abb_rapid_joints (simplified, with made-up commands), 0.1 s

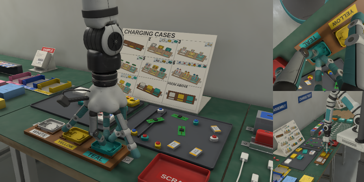R joints -11 41 132 2 7 -12, 401 71 43, -1 0 -100, 93 38 0, 11, tips 0 -13 146, 109 -35 133, 8 11 146, -8 11 146, -111 -36 131. Torso joints 781. Base. Camera 136 -395 370, 57 74 -35, 79 -61 2
MoveAbsJ [-11.4,40.5,132.3,1.9,7.4,-12.5], v10, fine, tool0;
g_MoveTo 10.7;
Set_thumb [0.0,-13.4,146.2];
Set_index [109.2,-35.3,132.6];
Set_middle [8.0,10.7,145.7];
Set_ring [-7.9,10.6,146.0];
Set_little [-110.6,-35.7,131.3];
Set_torso [781.3];
Set_base [0.0,0.0,0.0];

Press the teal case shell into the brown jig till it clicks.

MoveAbsJ [-11.4,42.2,131.6,2.2,6.5,-12.8], v80, fine, tool0;
g_MoveTo 13.9;
Set_thumb [0.0,-15.2,147.1];
Set_index [112.4,-36.4,129.8];
Set_middle [8.5,12.3,146.5];
Set_ring [-8.4,12.2,146.8];
Set_little [-113.9,-36.6,127.9];
Set_base [0.1,0.1,0.0];
